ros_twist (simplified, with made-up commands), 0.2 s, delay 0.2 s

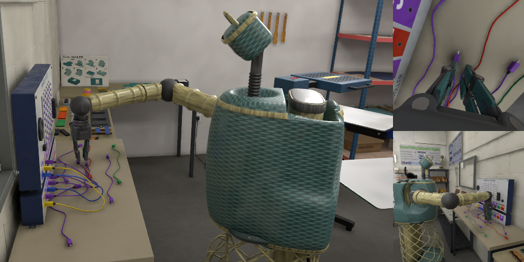R 780 -179 45, 4 -5 -100, -80 -60 0, 19. Base. Camera 46 1353 694, 14 -95 -30, -99 -16 5

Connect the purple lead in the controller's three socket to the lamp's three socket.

twist: {linear: {x: 0.022, y: 0.027, z: -0.027}, angular: {x: 0.00, y: 0.00, z: 0.08}}
gripper: {position: 0.019}
cmd_vel: {linear: {x: 0.000, y: 0.000}, angular: {z: 0.00}}
